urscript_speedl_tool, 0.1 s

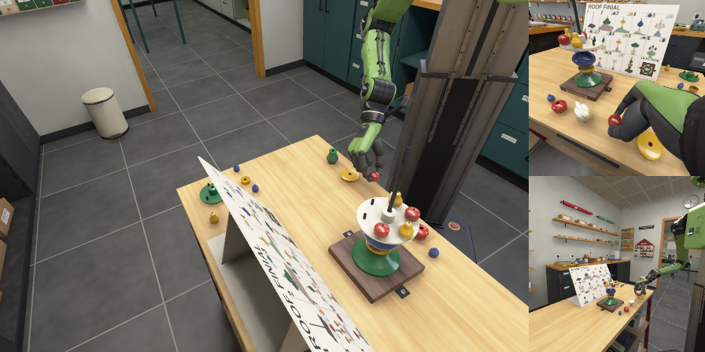R 253 565 599, 28 87 -41, -84 1 -55, 10, tips 15 29 124, 15 64 125, 7 44 69, -10 41 61. Camera 1403, -5 67 74, 100 8 0

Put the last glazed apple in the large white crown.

speedl(in_tool([0.163, 0.096, -0.118, -0.13, -0.09, 0.24]), a=5)
rq_move(255)
set_thumb([0.000, 0.000, 0.000])
set_index([0.000, 0.000, 0.000])
set_middle([0.000, 0.000, 0.000])
set_ring([0.000, 0.000, 0.000])
